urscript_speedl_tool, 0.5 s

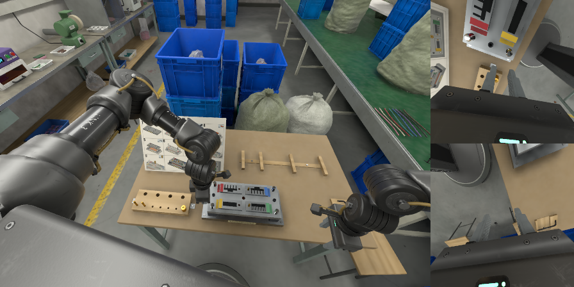R 357 615 141, 0 100 0, 20 0 98, 52. L -43 642 282, 0 100 0, 5 0 -100, 26. Base. Camera 800, 0 75 66, 100 0 0

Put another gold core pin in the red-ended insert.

speedl(in_tool([0.000, 0.000, 0.000, 0.00, 0.00, 0.00]), a=5) # right
rq_move(135) # right
speedl(in_tool([-0.235, -0.022, 0.016, 0.00, 0.00, 0.00]), a=5) # left
rq_move(195) # left
set_base([0.000, 0.000, 0.000])
